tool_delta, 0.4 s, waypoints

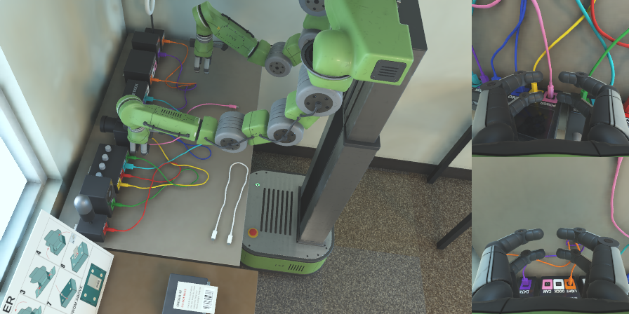R -30 1263 1279, 0 100 0, -11 0 -99, 17, tips 18 -17 131, 18 17 130, -18 17 131, -18 -16 131. L -222 1285 923, 3 97 25, -13 26 -96, 21, tips 19 19 130, 18 -18 131, -18 -18 131, -18 18 131. Base. Camera 1337, 6 82 56, 100 -8 0

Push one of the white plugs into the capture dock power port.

R500500500500500500501t500500500i500500500m500499500r500499499 L557573458492500499497t500499500i500501500m500501500r500499500 B500500500
